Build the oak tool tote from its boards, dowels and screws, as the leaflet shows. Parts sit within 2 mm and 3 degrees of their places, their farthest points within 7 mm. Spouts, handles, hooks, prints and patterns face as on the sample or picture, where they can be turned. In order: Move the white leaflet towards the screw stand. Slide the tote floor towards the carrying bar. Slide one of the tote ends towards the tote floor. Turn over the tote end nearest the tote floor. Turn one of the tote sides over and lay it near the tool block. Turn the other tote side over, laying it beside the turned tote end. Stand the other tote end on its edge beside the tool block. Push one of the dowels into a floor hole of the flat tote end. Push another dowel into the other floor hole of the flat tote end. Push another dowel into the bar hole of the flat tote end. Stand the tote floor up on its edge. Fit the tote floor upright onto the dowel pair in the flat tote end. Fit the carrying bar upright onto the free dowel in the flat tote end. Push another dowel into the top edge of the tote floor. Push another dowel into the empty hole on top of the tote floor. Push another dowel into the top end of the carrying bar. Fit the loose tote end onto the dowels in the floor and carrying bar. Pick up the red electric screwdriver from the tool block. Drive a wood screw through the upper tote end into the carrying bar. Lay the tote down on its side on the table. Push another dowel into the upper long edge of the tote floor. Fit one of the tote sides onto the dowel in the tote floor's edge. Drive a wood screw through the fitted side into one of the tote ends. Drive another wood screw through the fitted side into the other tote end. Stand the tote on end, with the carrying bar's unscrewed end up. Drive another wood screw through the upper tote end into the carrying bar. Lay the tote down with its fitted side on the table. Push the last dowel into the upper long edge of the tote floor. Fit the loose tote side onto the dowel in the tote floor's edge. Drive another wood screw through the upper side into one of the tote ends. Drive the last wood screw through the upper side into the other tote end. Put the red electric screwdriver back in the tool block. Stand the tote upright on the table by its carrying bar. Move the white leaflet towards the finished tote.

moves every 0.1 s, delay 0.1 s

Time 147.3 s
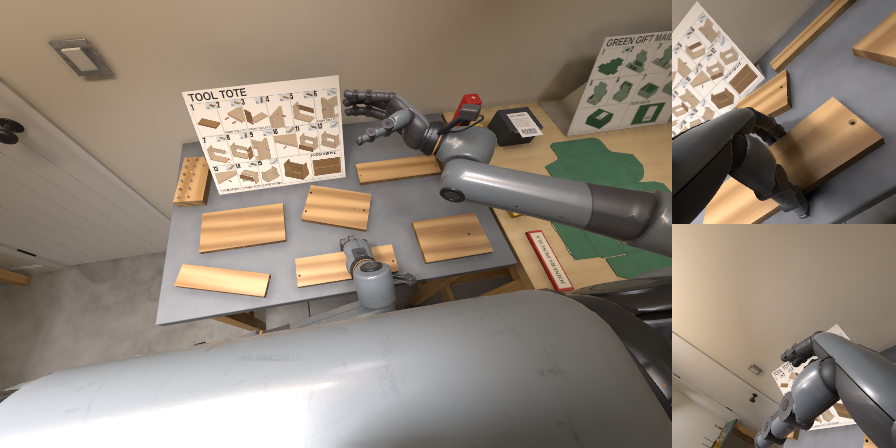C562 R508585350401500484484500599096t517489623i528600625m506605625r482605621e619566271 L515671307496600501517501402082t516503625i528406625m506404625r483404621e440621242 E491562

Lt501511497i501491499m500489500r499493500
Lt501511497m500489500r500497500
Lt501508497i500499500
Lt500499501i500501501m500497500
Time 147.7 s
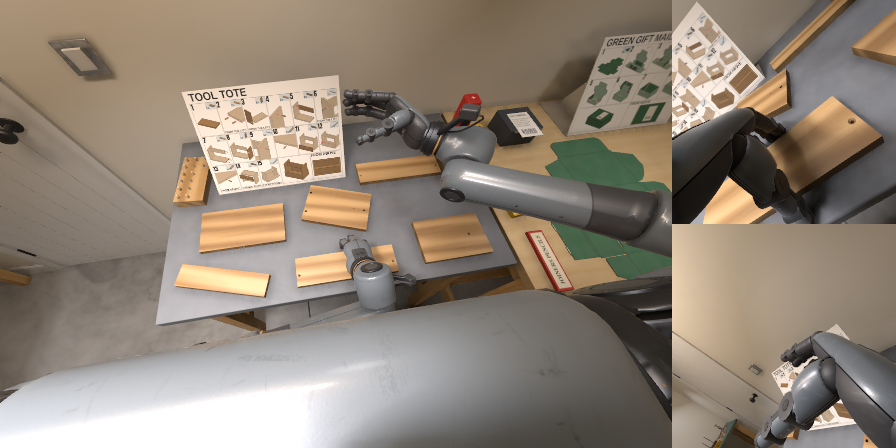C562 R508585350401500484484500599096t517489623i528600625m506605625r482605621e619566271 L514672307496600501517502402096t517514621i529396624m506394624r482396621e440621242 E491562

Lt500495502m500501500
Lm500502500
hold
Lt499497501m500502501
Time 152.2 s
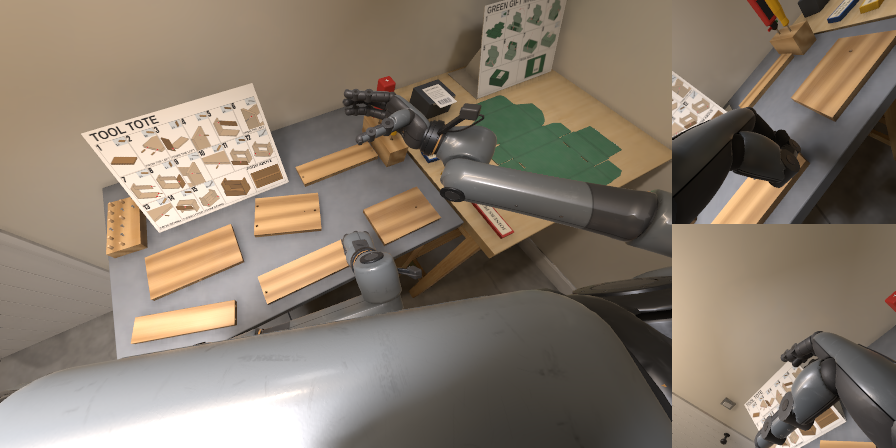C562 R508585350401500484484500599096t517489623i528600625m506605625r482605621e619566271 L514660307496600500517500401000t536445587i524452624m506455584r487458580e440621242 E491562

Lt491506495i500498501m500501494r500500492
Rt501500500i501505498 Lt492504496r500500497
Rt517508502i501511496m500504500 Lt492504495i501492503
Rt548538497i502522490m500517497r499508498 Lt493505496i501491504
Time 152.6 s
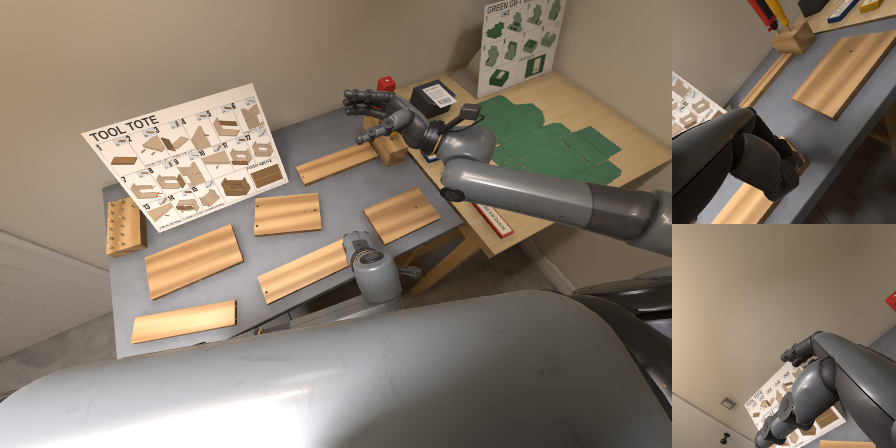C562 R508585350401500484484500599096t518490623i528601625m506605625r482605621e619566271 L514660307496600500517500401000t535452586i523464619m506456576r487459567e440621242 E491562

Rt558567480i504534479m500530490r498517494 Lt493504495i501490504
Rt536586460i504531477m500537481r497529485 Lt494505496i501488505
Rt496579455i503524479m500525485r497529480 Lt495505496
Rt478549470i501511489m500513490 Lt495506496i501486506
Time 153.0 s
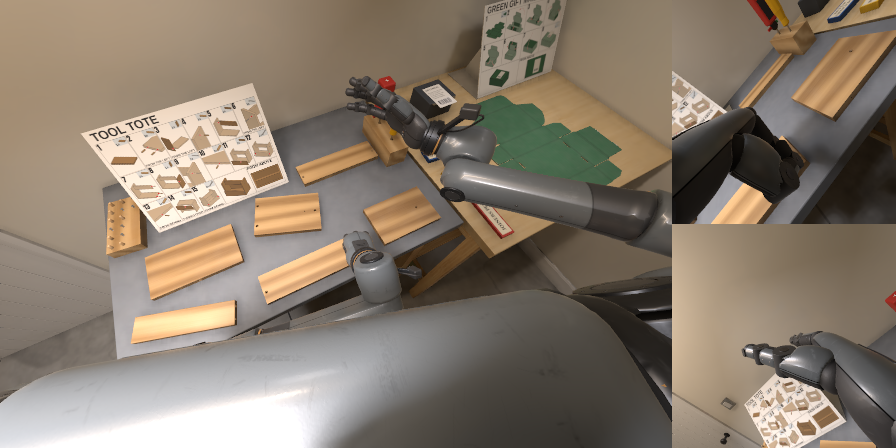C562 R508585350401500484484500599053t583568595i532634606m506642611r480630610e619566271 L514660307496600500517500401000t535454586i522465618m506457575r487460567e440621242 E491562

Rt485518491i500503496m500506495r499506495 Lt495506496
Rt494501502i499490510m500497503r500498502 Lt496506496
Rt495487510i496461525m500460520r502477516 Lt496506496i501485506
Rt487474512i493430525m500413507r507428514 Lt496506496
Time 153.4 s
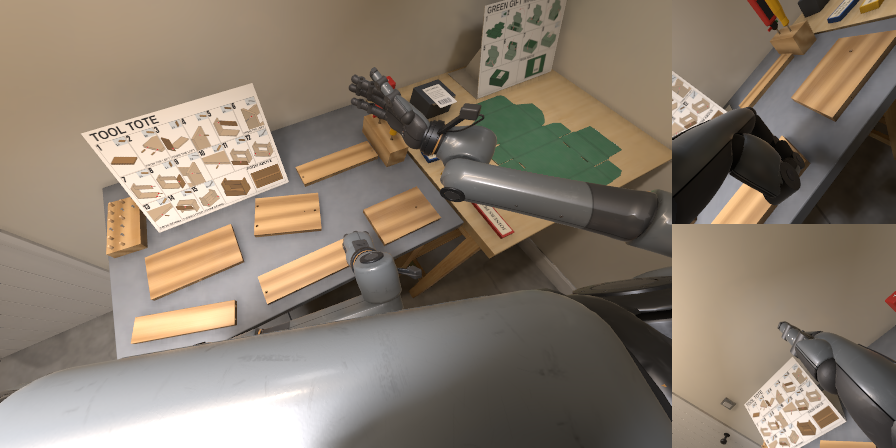C562 R508585350401500484484500599024t563599578i532633607m506646608r479639603e619566271 L514660307496600500517500401000t535456585i522465618m506457575r487460567e440621242 E491562

Rt476461508i492423511m500408469r508407479
Rt468458497m500442451r505430453 Lt496505496
Rt476471493m500481465r501473455
Rt485483496i500497499
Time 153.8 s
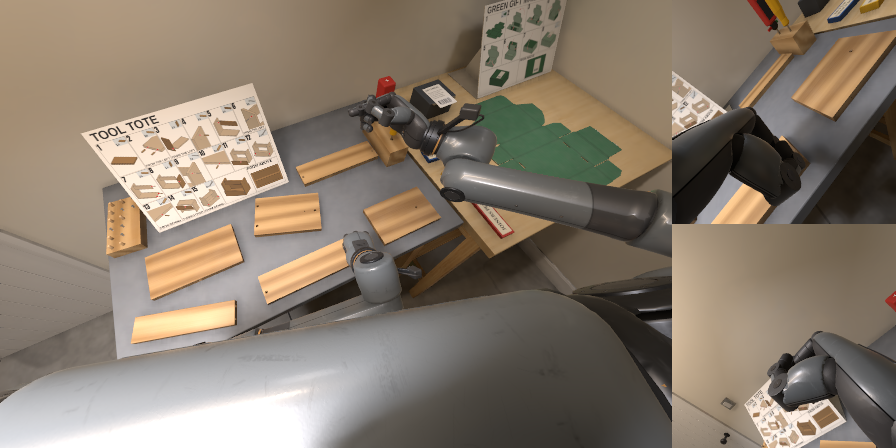C562 R508585350401500484484500599000t536556587i523545623m506545582r487541580e619566271 L514660307496600500517500401000t536457585i522465618m506457575r487460567e440621242 E491562

Rt490493496i500505502m500499496r500500492
R502500500500500499500t491494498i501509504 L501500501501500500500
R510499500502500495500t492496496 L505500504504502498500t496505496
R521498499504500490500t493494498i501511505 L510500509509503496500
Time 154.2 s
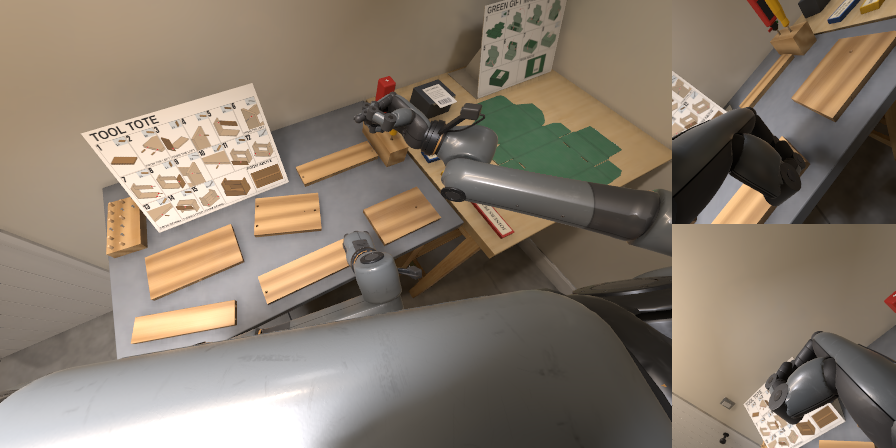C563 R509585350401501484484500599000t535549585i522534618m506544575r487540567e619565271 L514660307496600501516501401000t536457584i522465618m506457575r487460567e440621242 E491562

R531497499506500487500t493495496i501512505 L514501514513504495500t496504496
R537496499507500484500t494494497 L517501517515505494500t496504496
R539497499507501483500i501512505 L517502518516505493500
R538497499507501483500t495494497i501513506 L516502517515505493500
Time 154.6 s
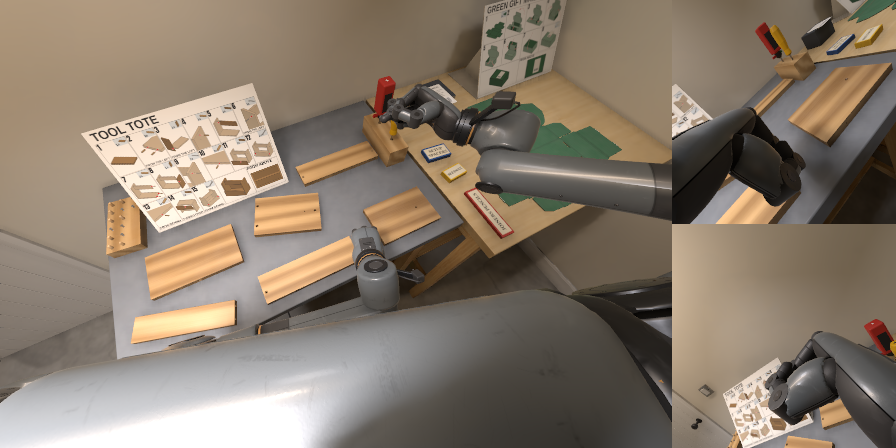C562 R523585350404523486484494599000t535548585i522535618m506544575r487540567e622547267 L521660314504598520511519402000t536457584i522465618m506457575r487460567e439621244 E491562

R537497499507500483500t495494496 L512503514513504494500
R536496499507500482500t496493496 L509503510510503495500
R537497499507500482500t495493496i501515506 L504502505
R537497499507500483500t495493496i501515506
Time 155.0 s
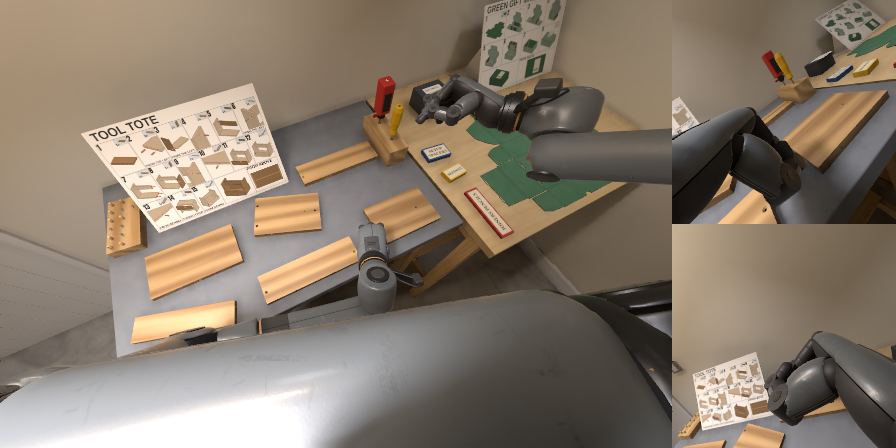C563 R539585350413549491483488598000t536547585i522533617m506544575r487540567e617522262 L526661320513593535508535407000t536457584i522465618m506457575r487460567e438620248 E491562

R537497499507500483500t495493496 L501500500
R537499499507500482500t495493496i501514506
R537506499507500482500 L500500500
R535516499507500483500
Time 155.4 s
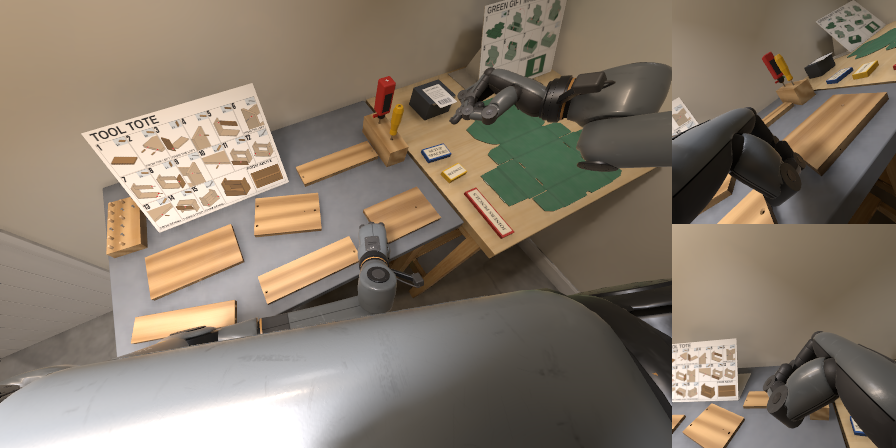C562 R556585350429570497480483596000t536545585i522535618m506544575r487540567e609506258 L527661320513592536508535407000t536457584i522465618m506457575r487460567e438620248 E491562

R529531499506500487500
R522544499504500490500
R517551500503500492500
R514553500503500493500
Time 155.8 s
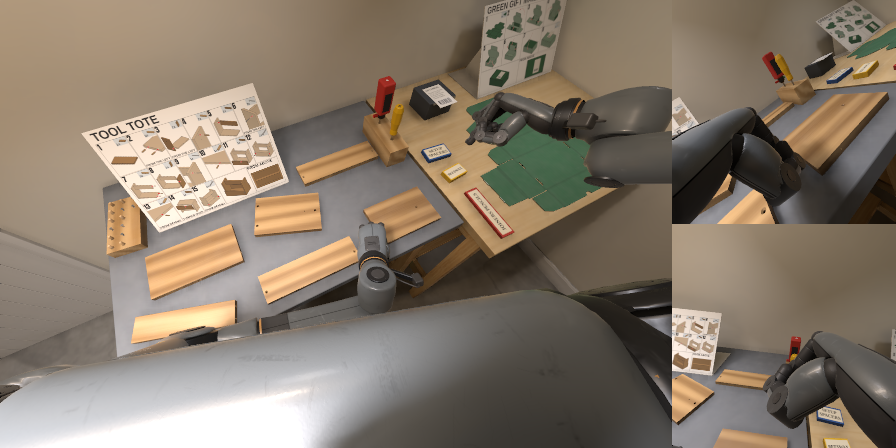C562 R568600349443582503476480595000t536545585i522535618m506544575r487540567e611508258 L527661320513592536508535407000t536457584i522465618m506457575r487460567e438620248 E491562

R512553499502500494500
R511552499502501494500
R511551499503501494500
R512552499503500494500
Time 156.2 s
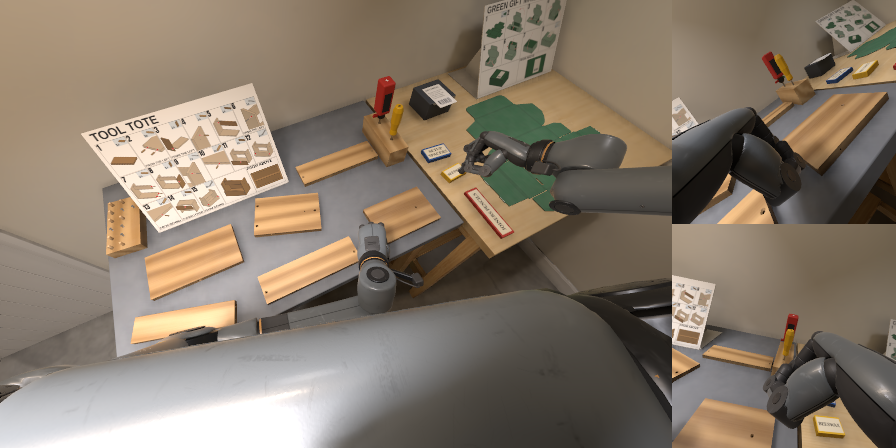C562 R573623349450586506475478594000t536545585i522535618m506544575r487540567e619525261 L527661320513593536508535407000t536457584i522465618m506457575r487460567e438620248 E491562

R513552500502500494500t495494495
R513552500502500494500 Lt496505495
R513552500502501493500 Lt496504496
R512549500503501494500t495495496 Lt496504495
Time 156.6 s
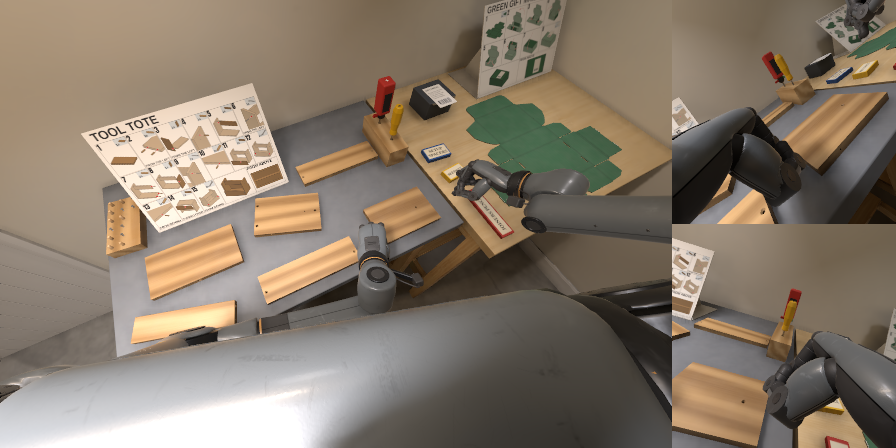C563 R579646349457590509473477593000t536544585i522535618m506544575r487540567e622542263 L527661320513593536508535407000t535459583i523463619m506457575r487460567e438620248 E491562

R510540499502500495500t496495496 Lt497503497
R507529500502500496500t495495496 Lt498503498i501493502
R504516500t494494495
Rt496495496 Lt498502498
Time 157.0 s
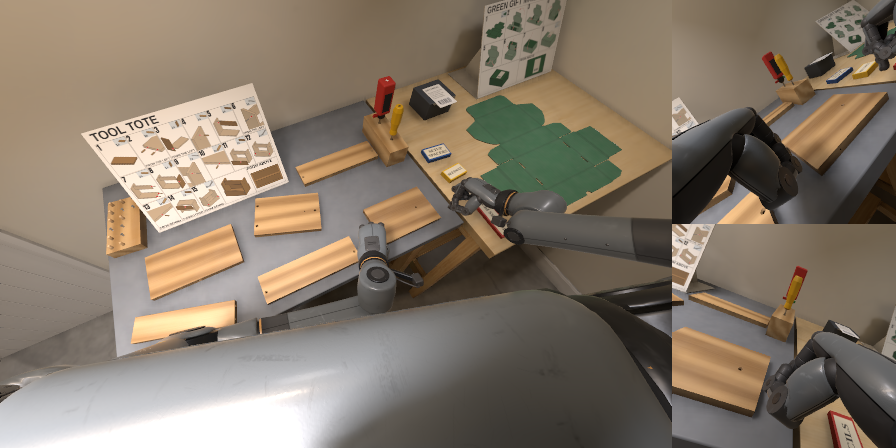C563 R582661349463592512471476593000t536544584i522535618m506544575r487540567e622557263 L527661320513593536508535407000t532460581i523453624m506457575r487460567e438620248 E491562

Rt494495495 Lt498501499
Lt497500499i500497501
Rt496495496
Rt494495495 Lt498499498i500499500
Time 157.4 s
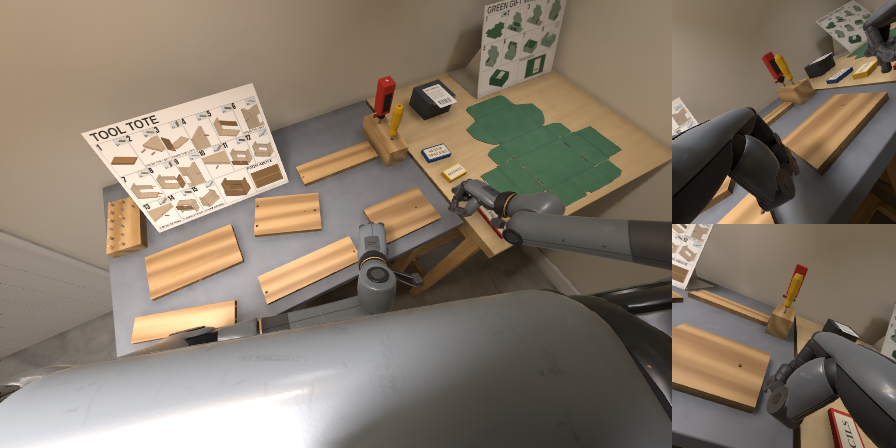C562 R583662349464592512471476593000t536544584i522535618m506544575r487540567e622558263 L527661320513592536508535407000t529459582i524452624m506457575r487460567e438620248 E491562

R499499501t495495496 Lt498498499
Lt498498499
Rt494495495
Rt495495495 Lt499499499
Rt494495495
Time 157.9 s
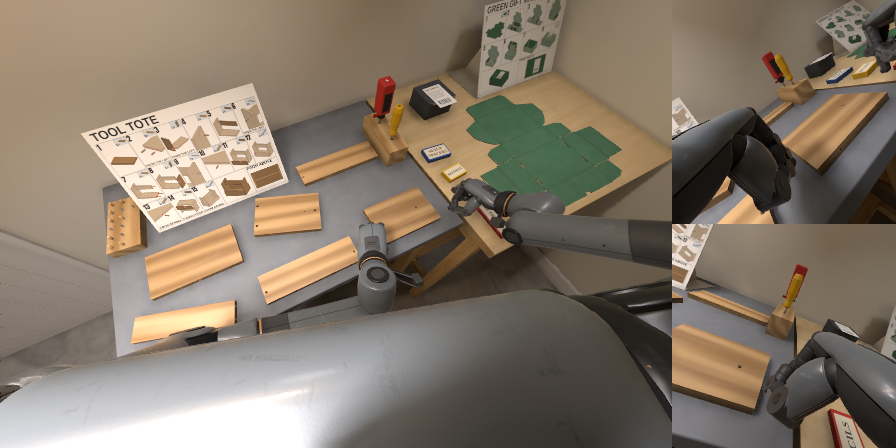C562 R583662349463592512472476593000t536544584i522534618m506544575r487540567e622558263 L527661320513592536508535407000t526458581i523454623m506457575r487460567e438620248 E491562

R500500500 Lt500498498
R500505499t496495496 L501504501
R499513497t494495495 L504511503
R498518496t494495496 L505515504501500500500
R499517497t496495495 L504515502
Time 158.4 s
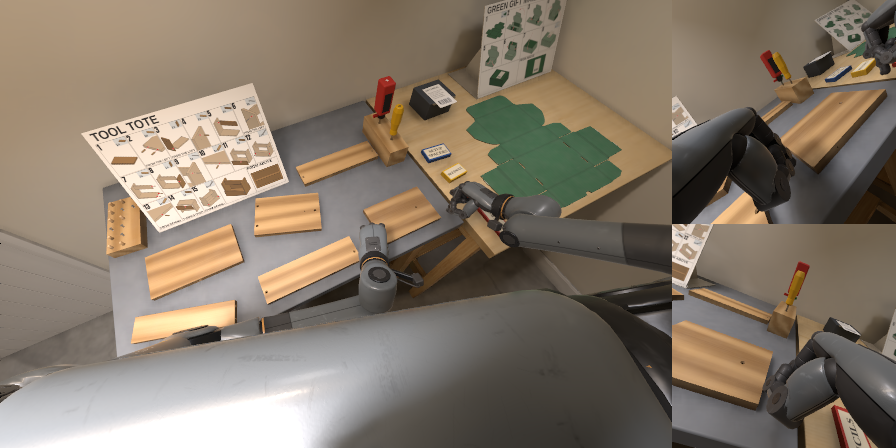C562 R582665349463592512472476593000t536544584i522534618m506544575r487540567e622560263 L528664321513592536508535407000t526458581i523454623m506457575r487460567e439620248 E491562

R499515499t494495495 L502513501e503499504
R498514499t495495496 L501513500e502499504
R498510499t495495495 L500510500
R499505500t494495495 L500505500
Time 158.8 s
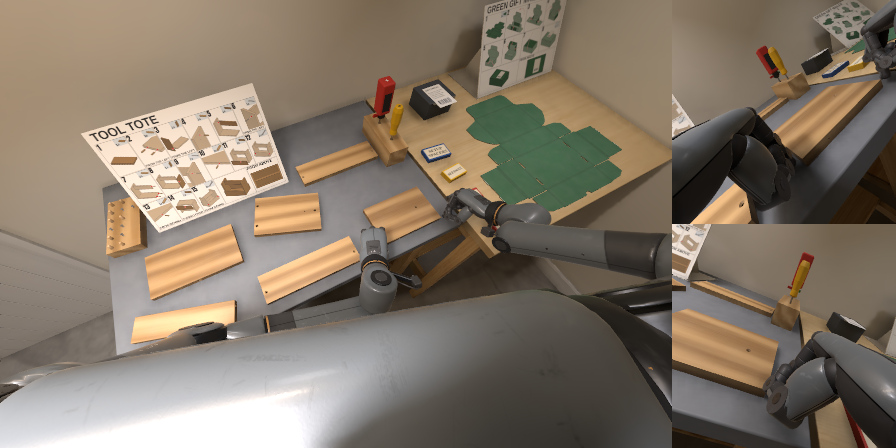C562 R581672348463592512472476593000t536544584i522534618m506544575r487540567e621566264 L529670321513592536508536407000t526458581i523454623m506457575r487460567e441620250 E491562

R500501500t495495496 L500501500
Rt494495495
Rt494495496
R499500499t495495495 L500500501
R498500499t494495495 L502500501
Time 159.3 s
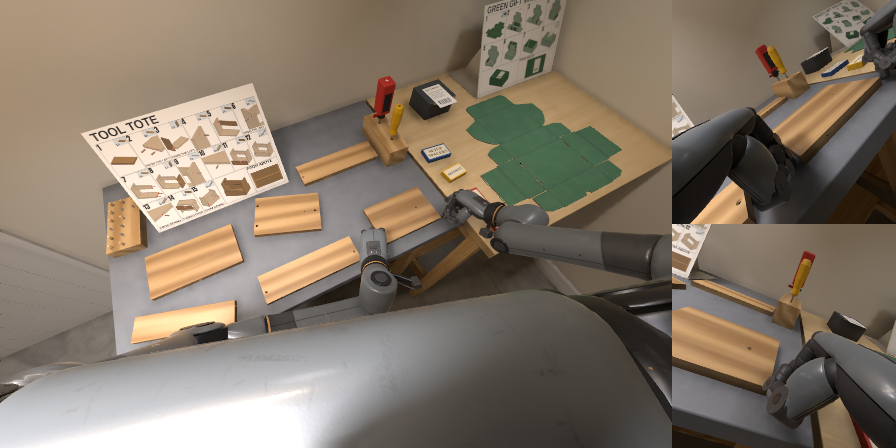C562 R581672348463592512472476593000t536544584i522534618m506544575r487540567e620567264 L529671322513592536508536407000t526458581i523454623m506457575r487460567e442620250 E491562

R496500498t495495495 L504500502
R496499498t494495495 L504499502
R496500498 L504499502
R495499498t495495496i501516507 L504500502
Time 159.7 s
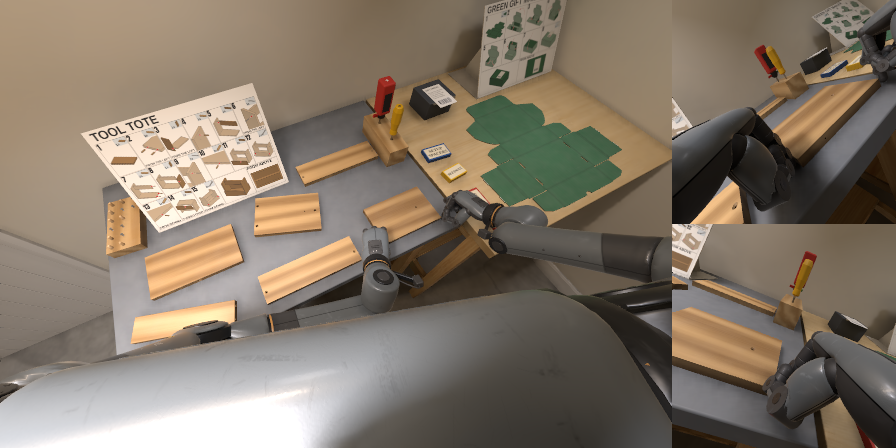C562 R580672347464592512472476593000t536544584i522534618m506544575r487540567e621567263 L530671322513592536508535407000t526458581i523454623m506457575r487460567e443619250 E491562

Rt494495496i501517507 L504500502
Rt495495496i502519508
Rt495495495i502520508 L504500500
Rt494495495i502522509
Rt495495496i502523509
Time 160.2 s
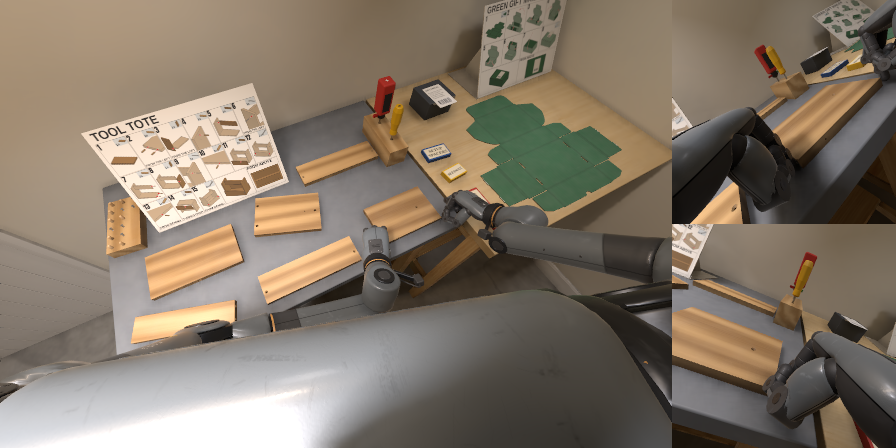C562 R580672347464593513471476593000t536544584i522534618m506544575r487540567e621567262 L530671323513592536508536407000t526458581i523455623m506457575r487460567e444619251 E491562

Rt494495495i502525509 Li500496502
Ri502527510
R494499499t495495495i502528510 L504498501i500495502
R494490501499500501500t494494495i502529510 L503490502
R494480503i503531510 L502479504
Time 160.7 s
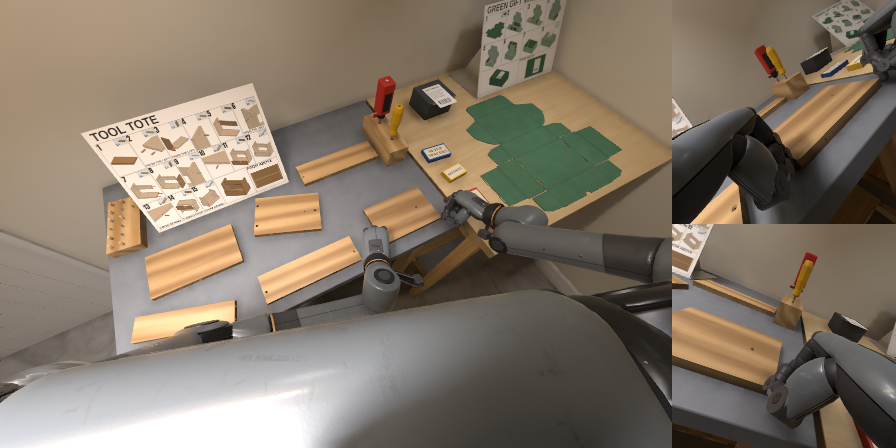C562 R580672347464593513471476593000t536545585i522534618m506544575r487540567e621567262 L530671323513592536508535407000t526457581i523457622m506457575r487460567e444619250 E491562

R492475506t496499498i502519504 L501473506i501493503
R491475506t497500498i500505501 L498473508i501492503
R490476508t497501498i500501500 L497474511i501492503
R489478511499499500500i500494499 L497475514499500499500
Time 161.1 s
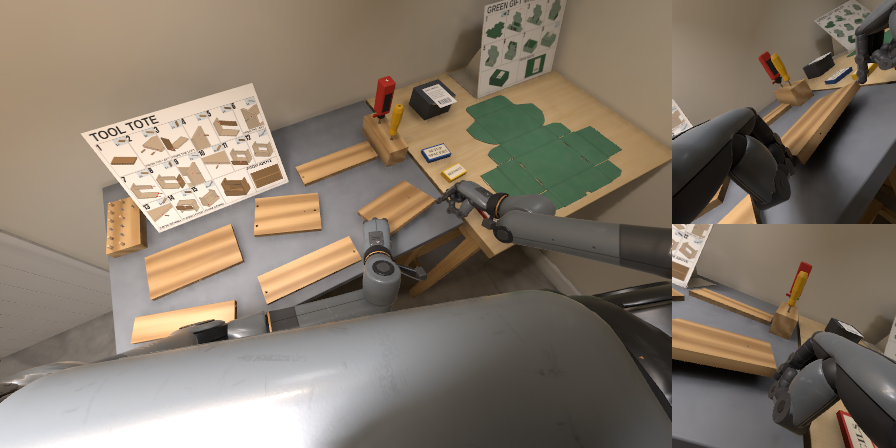C562 R579662350464593512472477593000t529541582i525566628m506544575r487540567e622562261 L529662325513592536508535407000t526457581i523454623m506457575r487460567e442619251 E491562

R488479514493499497500t497502498i499491499 L495477517493500496500i501492503
R486480517487499494500i499490498 L494479520487500493500
R485482520484499493500i499490498 L492481522484500491500i501491503
R484484521483499492500t499501499i499492498 L492483524484500491500i501492503
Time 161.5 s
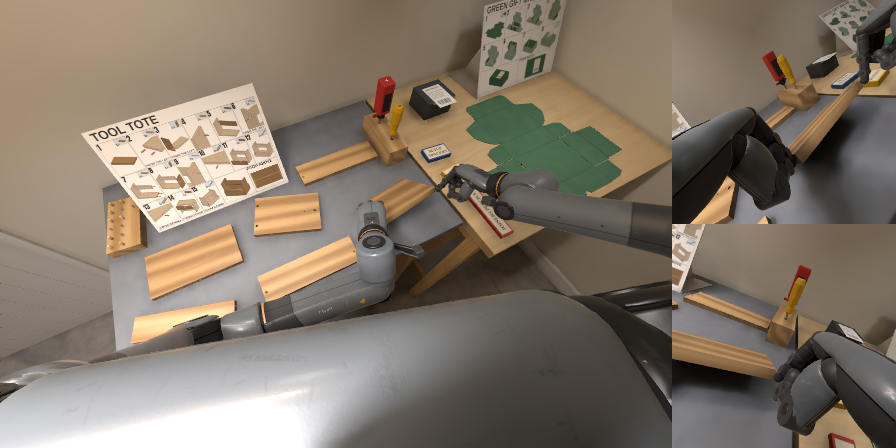C562 R576654356469595504471487595000t526542581i525560627m506544575r487540567e622557265 L526653331517595527510525404000t526457581i523455623m506457575r487460567e440619253 E491562

R483487522483499492500t499501499i500495499 L491486525484500491500t499500499
R483490522482499493500i500494498 L491488525484500491500i501492503
R483493523482499493500t499501500i500495498 L491491525483500491500
R482495525483499492500i500497499 L491493526483500491500i501491503
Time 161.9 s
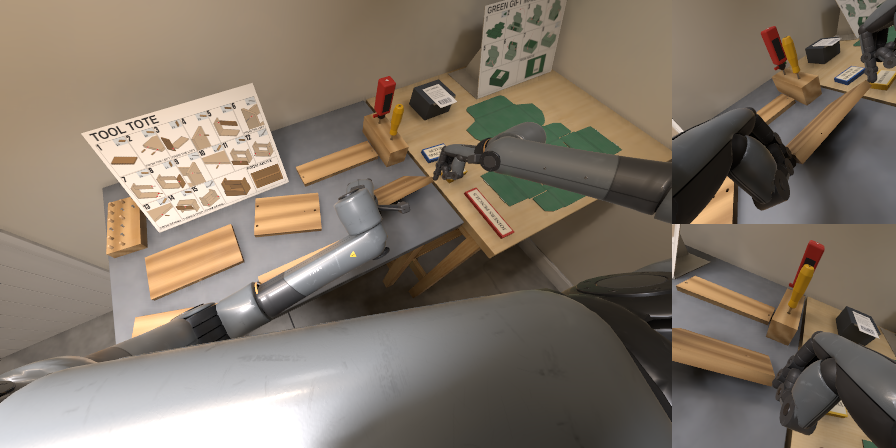C562 R572648365480596480471514595000t524543581i524550625m506544575r487540567e618559276 L522648340528596504512500401000t526457581i523454623m506457575r487460567e442617257 E491562

R482499525483499492500 L491496527484500491500
R483501523484500493500 L492498525485500491500
R486501514490500496500 L496498516491501494500t499499499
L501497506497501497500t498499500i500494502
